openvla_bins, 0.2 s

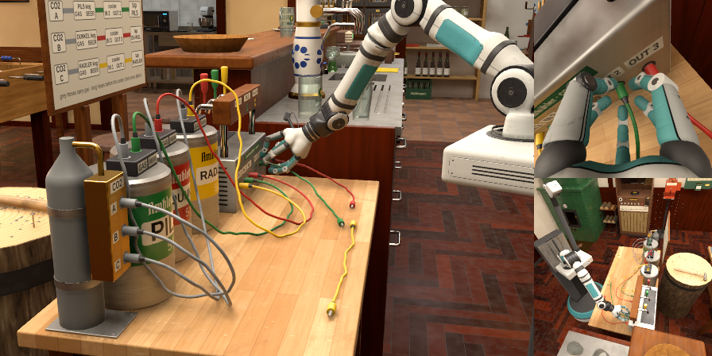R 6 -50 1927, -78 54 33, 60 80 11, 39, tips 0 -27 146, 26 -8 146, 16 22 147, -16 22 147, -26 -9 146. Base. Camera 547, 0 -96 -27

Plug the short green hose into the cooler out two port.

133 124 126 128 128 128 80 128 123 128 132 126 128 130 131 128 126 131 128 124 126 128 128 128 128
